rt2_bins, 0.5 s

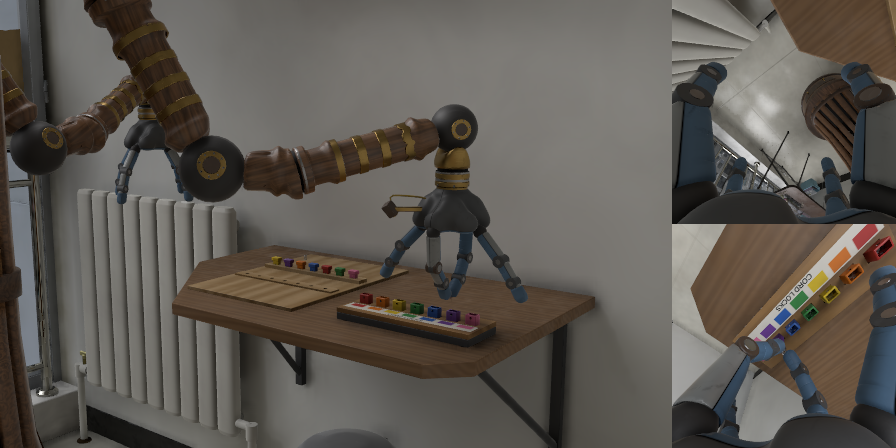R 376 -776 80, 0 1 -100, 98 -18 0, 4, tips 0 -12 179, 136 0 165, 0 12 179, -137 0 165. L 591 84 175, 0 0 -100, 0 -100 0, 195, tips 0 110 179, 110 0 179, 0 -110 179, -110 0 179. Camera -939 -1260 432, 87 47 -17, 48 -88 0

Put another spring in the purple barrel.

0 124 121 120 128 128 129 255 128 128 128 128 128 128 128 128 128 128 128 128 128 128 128 128 128 128 0 128 128 128 128 128 128 128 128 128 128 128 128
